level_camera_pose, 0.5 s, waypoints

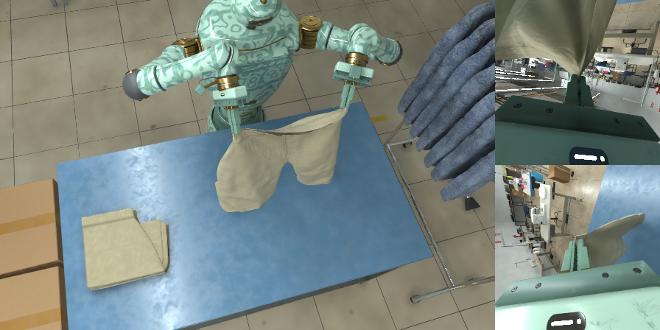R 22 971 563, 21 61 -77, -56 72 42, 3. L 352 968 658, -22 45 -86, 97 0 -25, 3. Base. Camera 1497, 5 91 42, 100 -6 0
R505743391521561423444572542003 L588742415478545414597500475003 B500500500

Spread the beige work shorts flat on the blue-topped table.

R508713381521561424444571542003 L591713405478546414597501475000
